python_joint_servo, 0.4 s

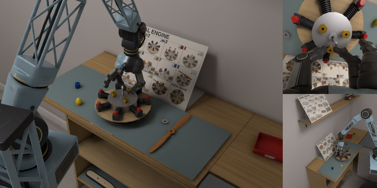R joints 37 26 23 120 -9 37 -89, 588 -147 1016, 2 7 -100, 17 98 8, 17, tips 0 -21 176, 30 95 176, 0 20 178, -30 95 176. Torso joints 560. Base. Camera -526 -553 1844, 77 24 -59, 31 -95 1
arm.servo_j([0.648, 0.447, 0.403, 2.093, -0.159, 0.641, -1.555])
arm.gripper.move(0.017)
arm.move_thumb(0.000, -0.021, 0.176)
arm.move_index(0.030, 0.095, 0.176)
arm.move_middle(0.000, 0.020, 0.178)
arm.move_ring(-0.030, 0.095, 0.176)
torso.move(0.560)
base.move(0.000, 0.000, 0.000)

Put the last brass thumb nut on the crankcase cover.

arm.servo_j([0.468, 0.403, 0.199, 2.130, -0.044, 0.566, -0.909])
arm.gripper.move(0.002)
arm.move_thumb(0.000, -0.009, 0.171)
arm.move_middle(0.000, 0.002, 0.171)
arm.move_ring(-0.030, 0.096, 0.176)
